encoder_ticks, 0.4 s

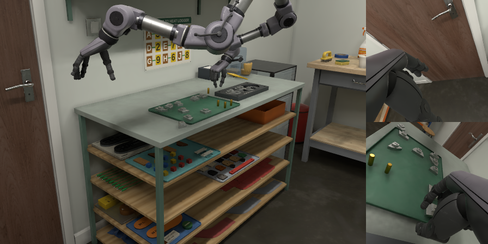R joints -32 37 101 73 -41 -63, 250 -366 930, 3 5 -100, 69 72 6, 14, tips 15 26 125, 22 66 126, 5 43 74, -11 40 66, -27 38 59. L joints 22 22 85 23 -70 -2, 593 425 1133, 0 0 -100, -100 0 0, 96, tips 15 12 123, 26 -105 124, 5 -106 125, -16 -106 122, -40 -102 103. Torso joints 727. Base. Camera 73 1468 1389, 19 -92 -35, -98 -20 1
1683,2466,3196,2876,1579,1329,14,15,26,125,22,66,126,5,43,74,-11,40,66,-27,38,59,2298,2304,3012,2310,1251,2024,96,15,12,123,26,-105,124,5,-106,125,-16,-106,122,-40,-102,103,727,0,0,2048

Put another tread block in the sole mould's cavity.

1829,2280,3183,2655,1435,1401,13,15,26,124,22,66,125,5,43,74,-11,40,66,-27,38,59,2298,2304,3011,2311,1251,2023,96,15,12,123,26,-105,124,5,-106,125,-16,-106,122,-40,-102,103,727,0,0,2048
